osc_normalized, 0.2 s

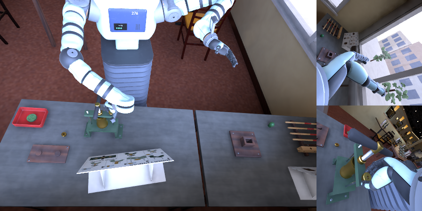R 440 -121 237, 0 -1 -100, -78 -63 0, 20, tips 13 22 104, 20 54 105, 6 55 106. L 456 362 617, 94 -28 17, -33 -88 35, 81, tips 13 10 103, 18 -89 104, 3 -89 105. Base. Camera 954 -74 1094, -52 21 -83, 18 98 13

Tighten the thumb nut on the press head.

[0.005, -0.002, -0.004, -0.004, 0.000, -0.622, 0.88, 0.000, 0.000, 0.000, 0.000, 0.000, 0.000, 0.000, 0.000, 0.000, 0.000, 0.000, 0.000, 0.000, 0.000, 0.000, -1.00, 0.000, 0.000, 0.000, 0.000, 0.000, 0.000, 0.000, 0.000, 0.000, 0.000, 0.000, 0.000]
